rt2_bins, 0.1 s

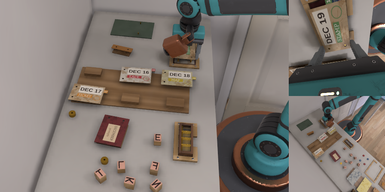R 326 -316 40, 0 0 -100, -93 38 0, 75. Camera 795 606 906, -22 -64 -73, -95 30 2

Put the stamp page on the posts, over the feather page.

0 128 128 124 128 128 128 103
